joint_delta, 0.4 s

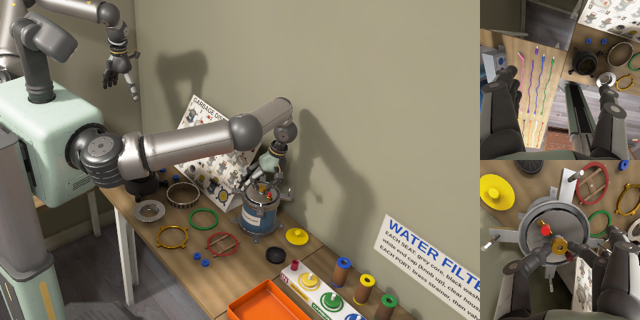R joints 106 41 -124 67 -78 31 -28, 584 -372 180, -16 14 -98, -76 61 21, 22, tips 0 -21 144, 23 78 145, 0 19 146, -23 78 145. L joints 140 41 -126 114 -75 33 -114, 477 236 348, 0 0 -100, 0 -100 0, 126, tips 0 76 145, 23 -74 147, 0 -74 147, -23 -74 147. Torso joints 775. Base. Camera -437 -1033 1201, 64 48 -60, 64 -76 7

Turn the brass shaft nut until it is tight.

R499499500497498503501507t500497500i500500500m500503500r500500500 L500500500499500500500500 B500500500
